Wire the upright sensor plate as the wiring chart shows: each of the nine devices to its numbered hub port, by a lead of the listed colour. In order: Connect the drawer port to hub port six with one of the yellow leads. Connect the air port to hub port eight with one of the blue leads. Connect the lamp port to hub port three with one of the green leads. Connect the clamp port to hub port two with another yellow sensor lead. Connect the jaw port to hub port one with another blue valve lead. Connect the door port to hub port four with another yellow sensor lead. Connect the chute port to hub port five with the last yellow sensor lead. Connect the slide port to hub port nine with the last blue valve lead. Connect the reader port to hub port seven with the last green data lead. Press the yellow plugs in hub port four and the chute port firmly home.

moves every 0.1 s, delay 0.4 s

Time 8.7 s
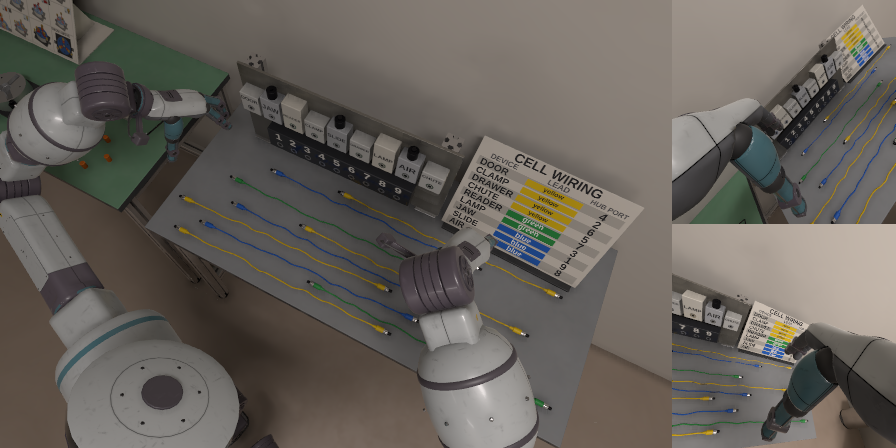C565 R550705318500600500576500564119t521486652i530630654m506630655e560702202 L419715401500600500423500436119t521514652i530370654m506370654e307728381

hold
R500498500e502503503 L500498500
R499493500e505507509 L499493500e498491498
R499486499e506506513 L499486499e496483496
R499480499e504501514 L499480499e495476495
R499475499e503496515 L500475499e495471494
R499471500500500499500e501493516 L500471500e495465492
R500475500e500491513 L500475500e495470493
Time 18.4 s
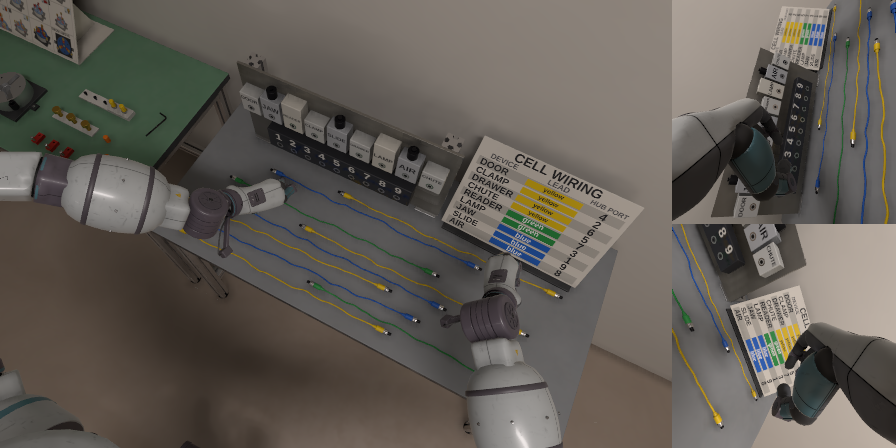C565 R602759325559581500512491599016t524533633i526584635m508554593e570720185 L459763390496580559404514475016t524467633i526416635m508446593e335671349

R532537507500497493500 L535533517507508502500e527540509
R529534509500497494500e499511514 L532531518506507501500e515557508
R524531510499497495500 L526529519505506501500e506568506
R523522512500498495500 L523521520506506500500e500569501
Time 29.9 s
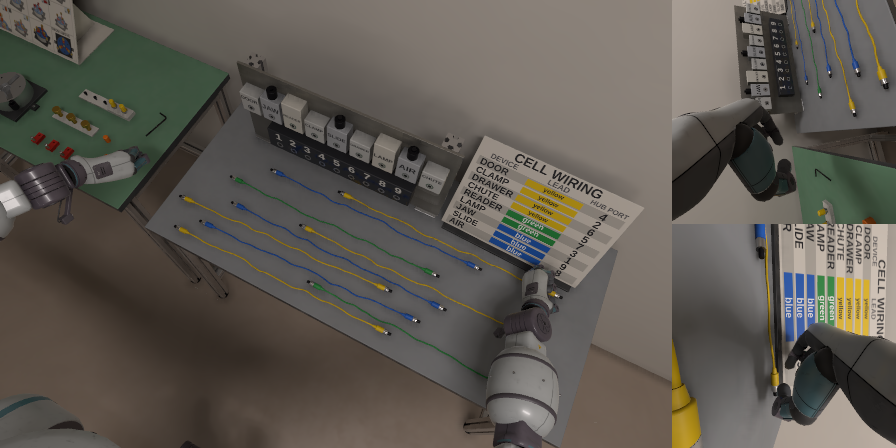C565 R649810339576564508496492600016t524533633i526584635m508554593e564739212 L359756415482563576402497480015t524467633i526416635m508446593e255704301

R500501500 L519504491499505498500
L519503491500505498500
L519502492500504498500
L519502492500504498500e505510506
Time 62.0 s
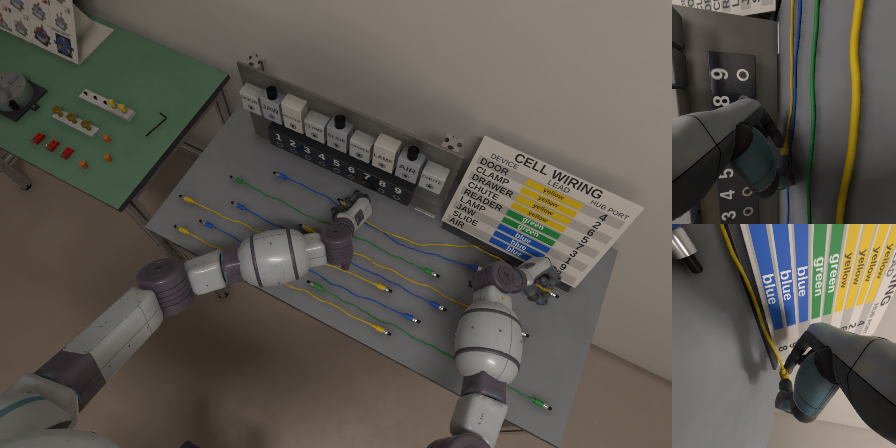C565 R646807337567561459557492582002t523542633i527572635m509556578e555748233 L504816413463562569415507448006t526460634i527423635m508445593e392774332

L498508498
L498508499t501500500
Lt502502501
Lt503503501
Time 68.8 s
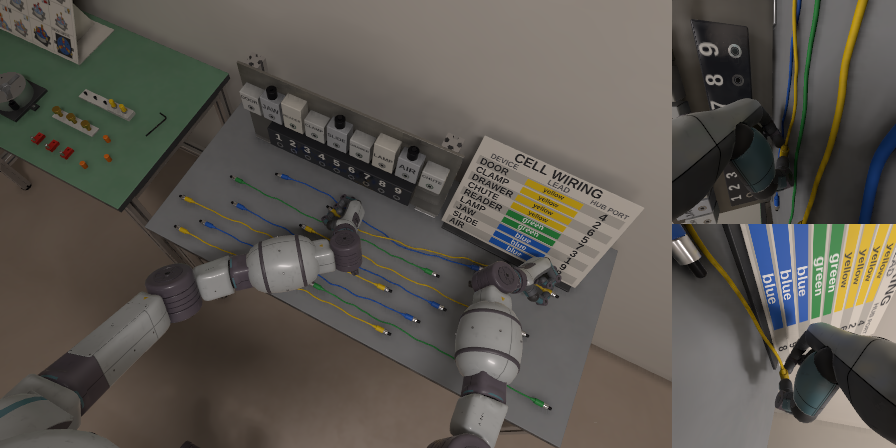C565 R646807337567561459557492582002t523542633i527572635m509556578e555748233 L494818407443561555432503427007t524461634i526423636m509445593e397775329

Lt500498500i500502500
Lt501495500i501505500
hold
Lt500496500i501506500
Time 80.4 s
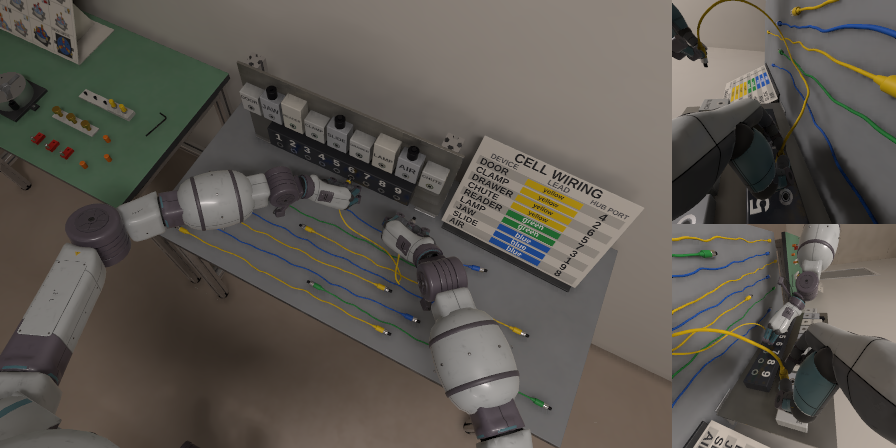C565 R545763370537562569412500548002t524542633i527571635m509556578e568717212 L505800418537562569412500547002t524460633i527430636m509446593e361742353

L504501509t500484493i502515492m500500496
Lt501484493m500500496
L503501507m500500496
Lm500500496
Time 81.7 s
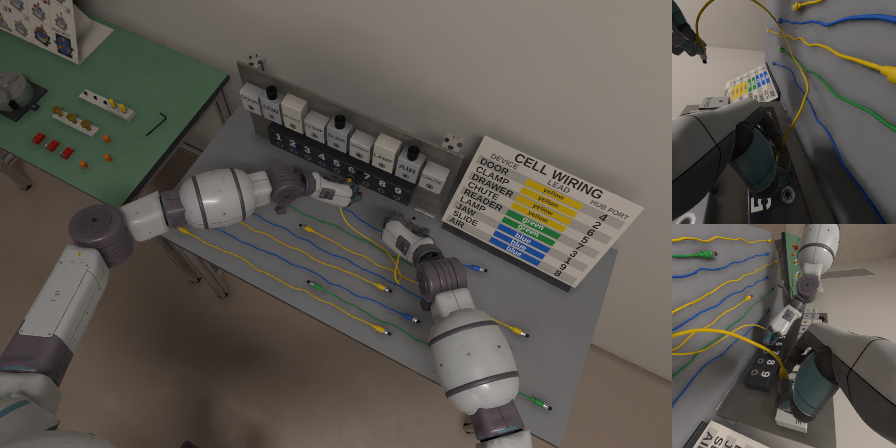C565 R545762370537562569412500548002t524542633i527571635m509556578e568717212 L506800420537561570412500547001t526459633i527429635m509445579e363742353

Lt501484492i503515490
hold
Lt501487494i501513493
R500500500 L500500500t501495498i501505498
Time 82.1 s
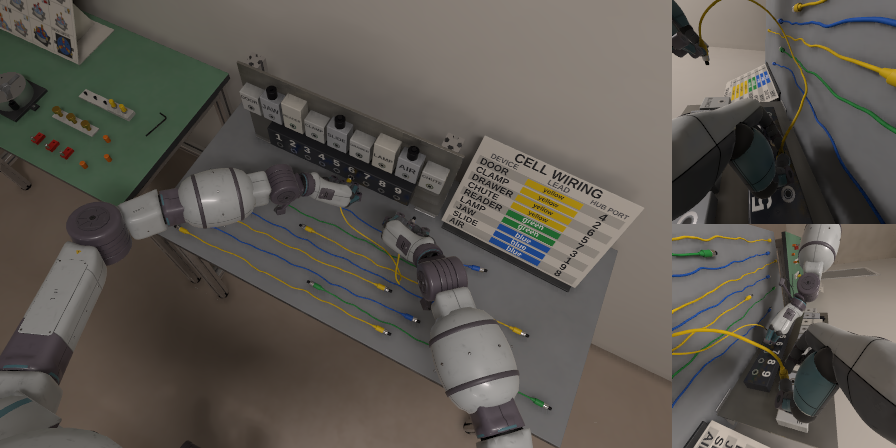C565 R545763370537562569412500548002t524542633i527571635m509556578e568717212 L506800419537561569412500547001t525458633i528429636m509445579e362740354

R500501501 L500499499t501500500i501500500
R495501504 L496494493t501501500
R488501508 L492488485i501499500
R482499512 L486483476t500502500i500496500m500501503
R478499514 L482481469t499504500i499494500m500501507
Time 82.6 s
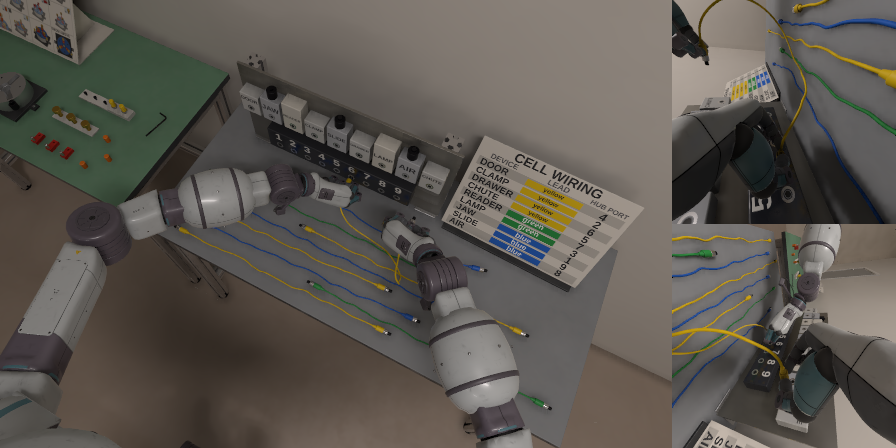C565 R545763370537562569412500547002t524542633i527571635m509556578e568717212 L506800419537562569412500547001t524458633i527429636m509444578e362740353

R474499517e495496521 L480481464t499503500m500500507
R471500518 L479482461499499500500t500501500i499497499m500500508
R470499520 L476484461499497499500t500499500m500500507
R470500520 L471485464499496499500m500501506
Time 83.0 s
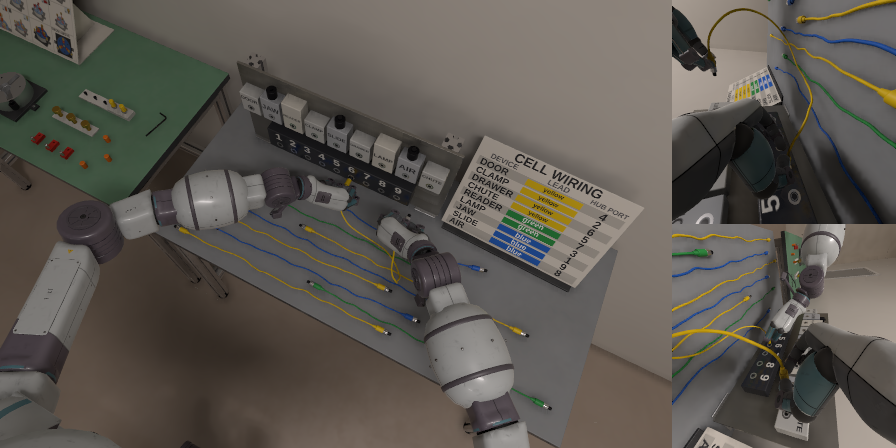C565 R539763374537562569412500547002t524542633i527571635m509556578e567718217 L502794412537561570412500547003t525460633i528427636m509445580e352739354

R470499520 L464488474499496499500
R469499520 L457489485499496499500m500500502
R470500522e488502528 L453492498499495499500
R472501524e487501529 L452494507499495499500
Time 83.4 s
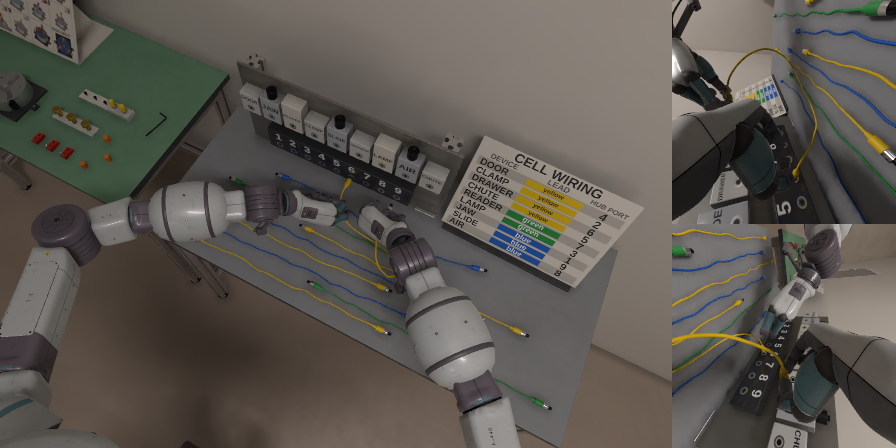C565 R528763382537562569412500548002t524542633i527571635m509556578e564718228 L492787396536561570411501545007t524461633i527423635m509445590e337743351

R475501527 L452496515499495499500
R479503528i501494497 L453498518499495499500
R486502530500500499500 L455496520500495498500e463486488
R492504529t501506498 L455498519500496499500e465485487
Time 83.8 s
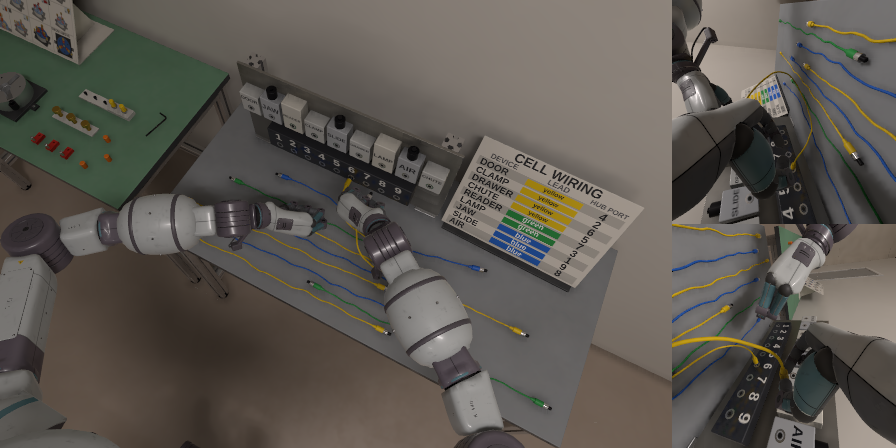C565 R515763391537562569412500547002t524542633i527571635m509556578e559719240 L474782391532561572408503539006t524461633i527423635m509446593e319743346

R498504527t501507497i501492496 L457498518499496499500e468486487
R502504524t501509496i501491495 L461497517499497499500
R505504520t502510496i502490494 L468498514500498499500
R505503517t501506497i501493496 L473498512500498500500
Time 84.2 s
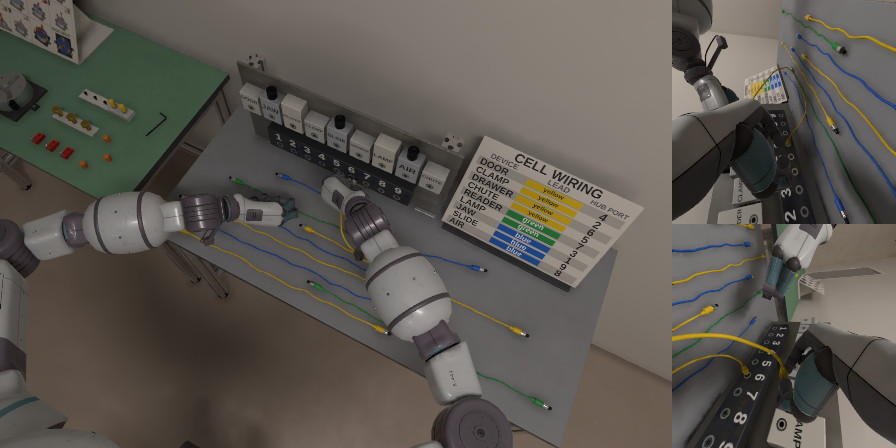C565 R508764401537562569412500548002t524542633i527571635m509556578e554720249 L457781397529561574406505533006t524461633i527423635m509446593e307740342

R505502513t501505498i501494497 L479500509
R504502509 L485499507
R503501505 L492499503
hold
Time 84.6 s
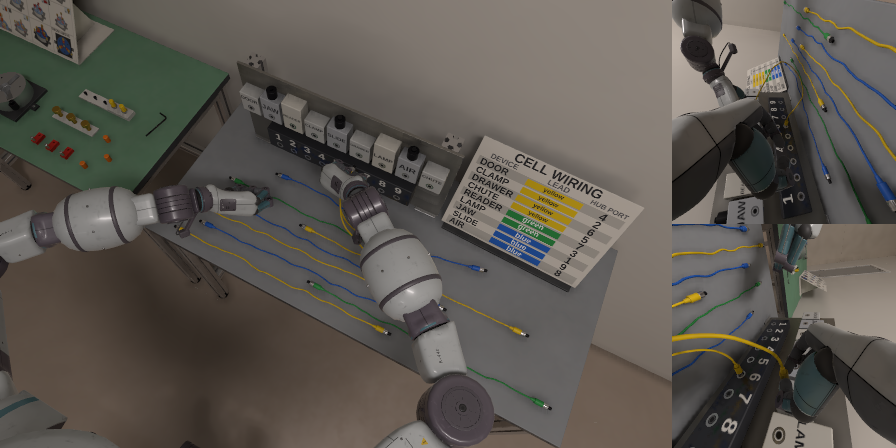C565 R508766412538562569412501547002t524542633i527571635m509556578e548720258 L440780404527561575404507529006t524461633i527423635m509446593e295734337

L500500500
hold
R500500500
R500499503
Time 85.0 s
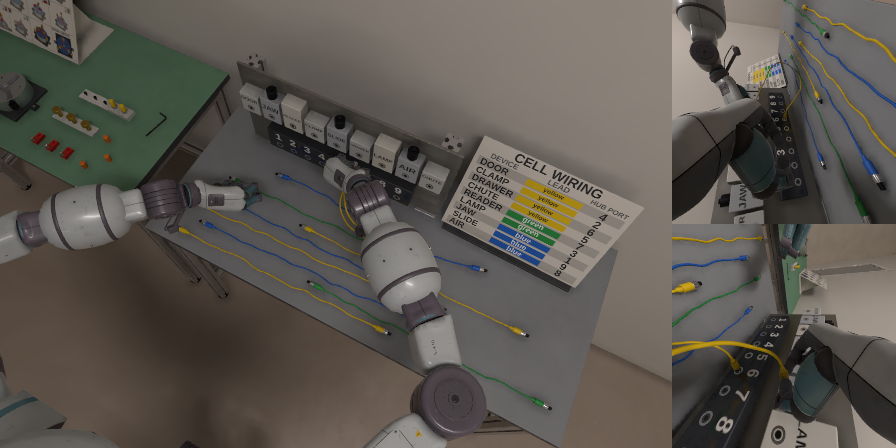C565 R510766416538562569412501548002t524542633i527571635m509556578e546721261 L433779407526561575404507528006t524461633i527423635m509446593e290731335

R501498506
R501499506
R501500505
R501500502
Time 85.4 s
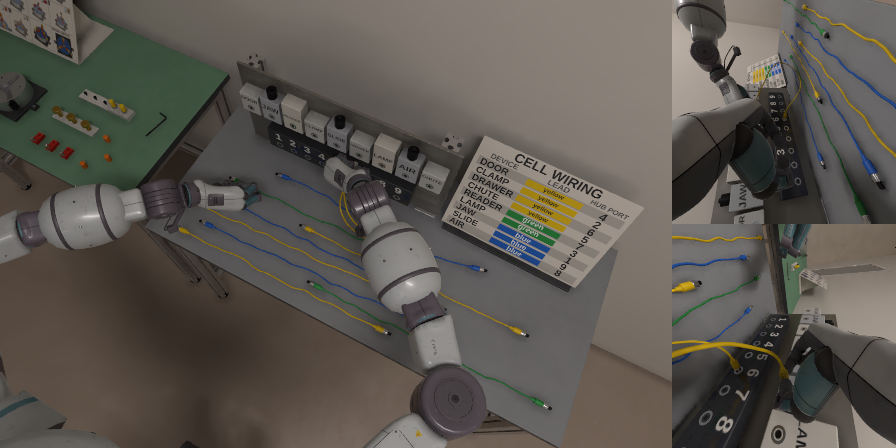C565 R510766416538562569412501548002t524542633i527571635m509556578e546721261 L433779407526561575404507528006t524461633i527423635m509446593e290731335

hold
hold
R500500500
hold
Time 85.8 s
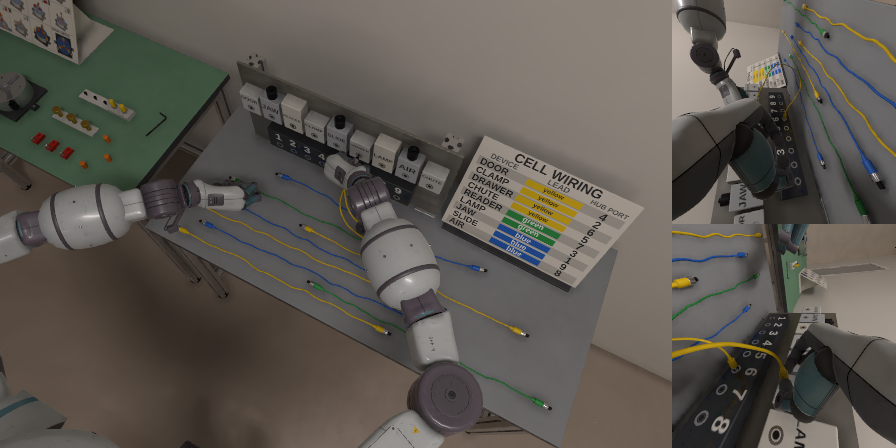C565 R510766418538562569412501547002t524542633i527571635m509556578e544721263 L433779407526562575404507528006t524461633i527423635m509446593e290731335

R501500502e499496502
R501500503
R502499503
R502500502
hold
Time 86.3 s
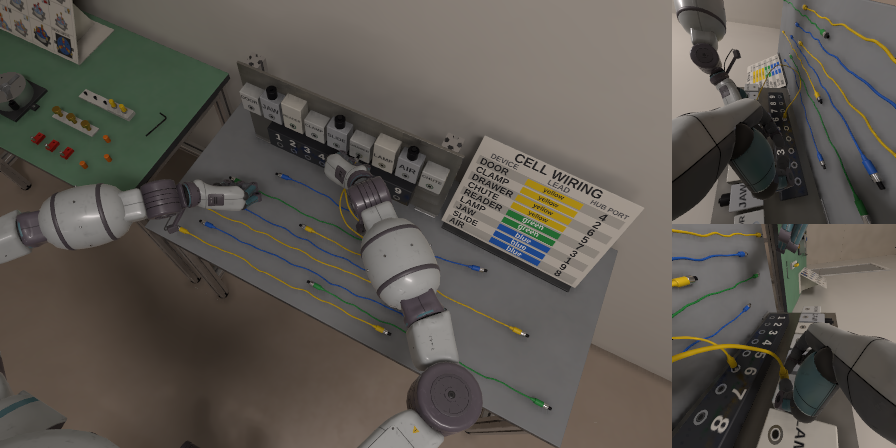C565 R510766418538562569412501547002t524542633i527571635m509556578e544721262 L433779407526562575404507528006t524461633i527423635m509446593e290731335

R501500502
hold
hold
Rt501507498i502492496
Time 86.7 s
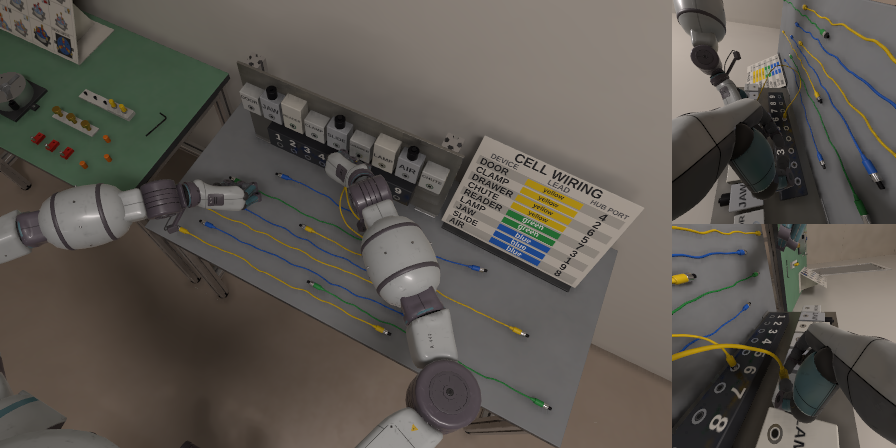C565 R511766419538562569412501548002t524542633i527571635m509556578e544720263 L433779407526562575404507528006t524461633i527423635m509446593e290731335

Rt501509497i502491495
Rt501512495i502488493m500500501
R501501501t501514494i502486492
R501501502t502515493i503485491
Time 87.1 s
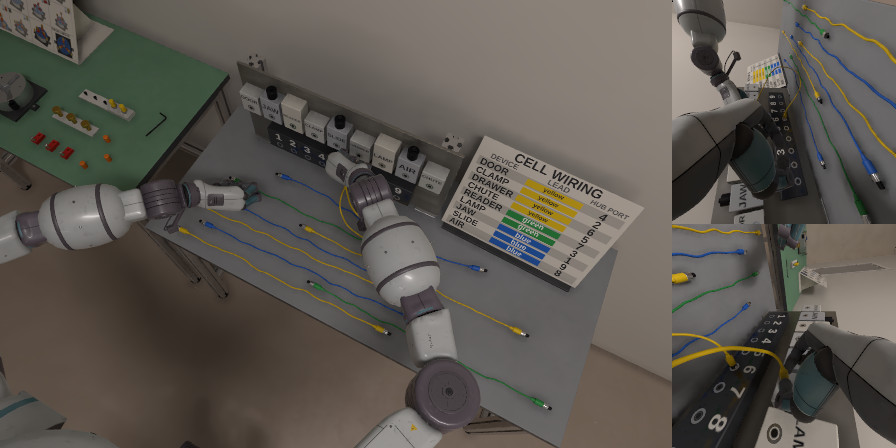C565 R511766420538562569412501548002t524542633i527571635m509556578e544720264 L433779407526561575404507528006t524461633i527423635m509446593e290731335

R501501503
hold
R502501503
hold
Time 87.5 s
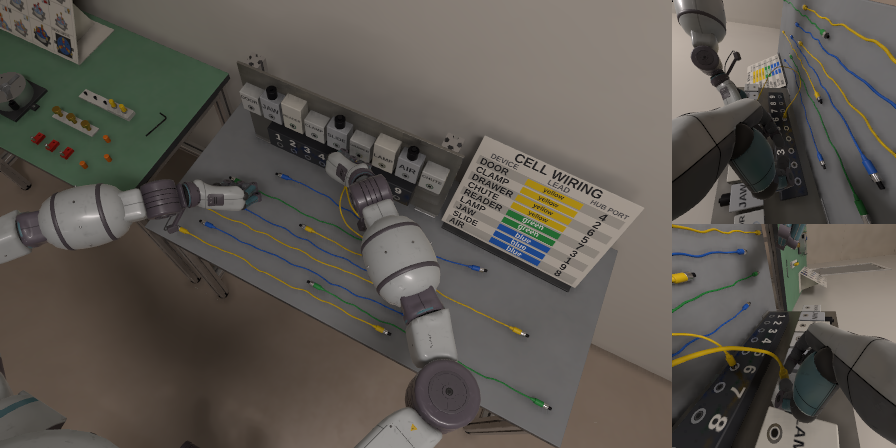C565 R511766420538562569412501547002t524542633i527571635m509556579e544720264 L433779407526561575404507528006t524461633i527423635m509446593e290731335

R502502503
hold
R502501503
R502501504
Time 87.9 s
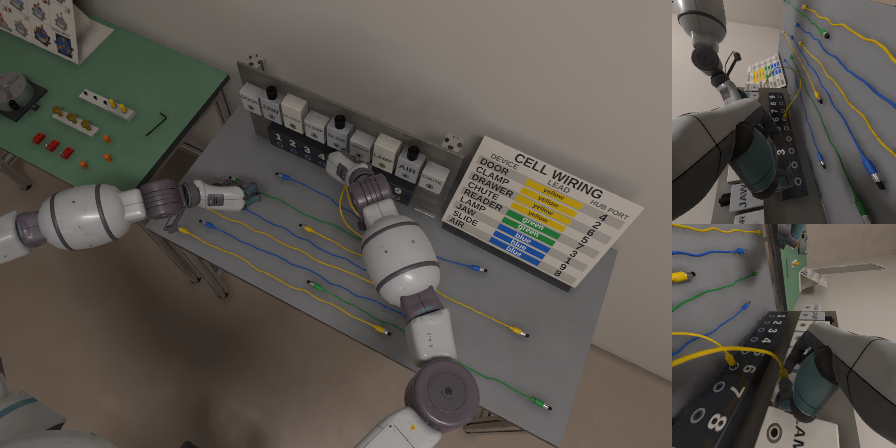C565 R511766420538562569412501547002t524542633i527571635m509556579e543720264 L433779407526561575404507528006t524461633i527423635m509446593e290731335

R503502505
R503502506
R504502507
R505502508
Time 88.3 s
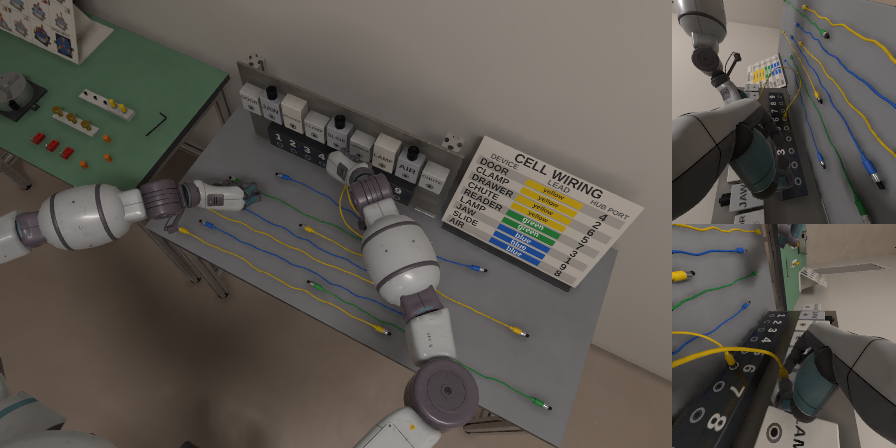C565 R511766421538562569412501547002t524542633i527571635m509556579e543720264 L433779407526561575404507528006t524461633i527423635m509446593e290731335

R505503509
R505503509
R504503507
hold
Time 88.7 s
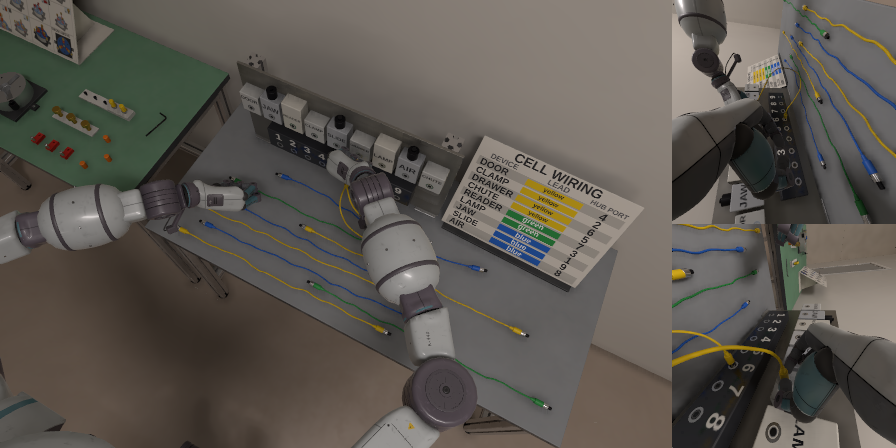C565 R512766421538561569412501547002t525542633i527571634m509556579e542721265 L433779407526561575404507528006t524461633i527423635m509446593e290731335

hold
hold
R501502502t501516493i502486494
R499501498
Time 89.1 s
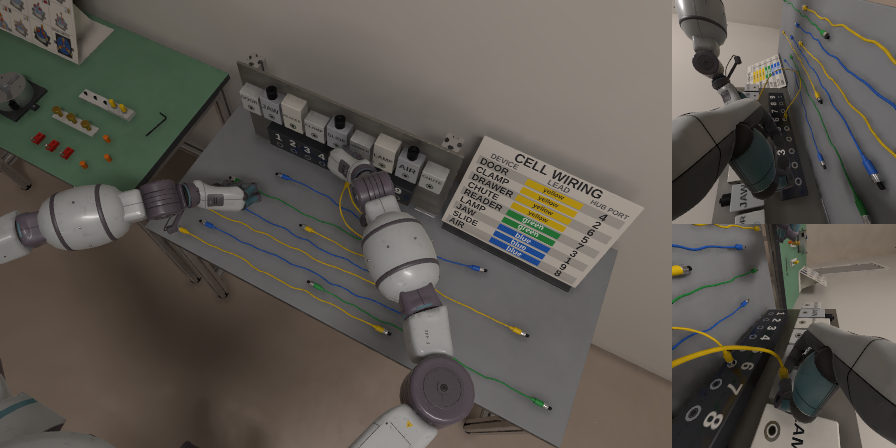C565 R512766422538562569412501547002t525541633i528571634m509556579e542721266 L433779406526561575404507528006t524461633i527423635m509446593e290731335

R499501498
hold
hold
Rt502510496i502491495m500500499
R499500499t501503498i501497498m500500499 L501501501500499500500
